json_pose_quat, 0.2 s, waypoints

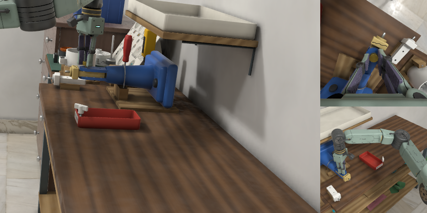R 718 240 130, 0 0 -100, -57 82 0, 21. Camera 687 -1440 471, 17 95 -27, 98 -14 13
{"arm": {"position": [0.718, 0.240, 0.130], "rotation": [0.001, 0.298, -0.955, 0.000], "gripper": 0.021}}

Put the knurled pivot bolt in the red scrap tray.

{"arm": {"position": [0.717, 0.240, 0.140], "rotation": [0.001, 0.296, -0.955, 0.000], "gripper": 0.000}}
